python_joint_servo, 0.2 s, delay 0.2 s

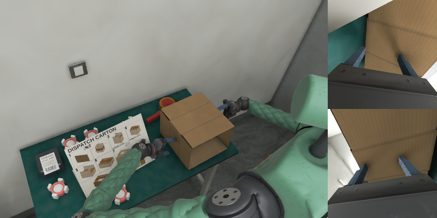R joints 0 47 -18 91 139 -71 -9, 616 -337 153, 11 99 0, -6 1 -100, 90. L joints 46 42 -84 98 127 -35 5, 620 -3 99, -12 -90 -41, 1 -42 91, 92. Torso joints 910. Base. Camera 5 567 1375, 51 -41 -75, -59 -81 5
right.servo_j([0.009, 0.815, -0.308, 1.596, 2.432, -1.234, -0.156])
right.gripper.move(0.090)
left.servo_j([0.808, 0.732, -1.472, 1.708, 2.221, -0.612, 0.095])
left.gripper.move(0.092)
torso.move(0.910)
base.move(0.000, 0.000, 0.000)

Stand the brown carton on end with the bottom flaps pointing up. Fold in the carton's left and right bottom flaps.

right.servo_j([0.026, 0.890, -0.368, 1.707, 2.490, -1.118, 0.193])
left.servo_j([0.872, 0.785, -1.490, 1.769, 2.379, -0.729, 0.326])
left.gripper.move(0.082)
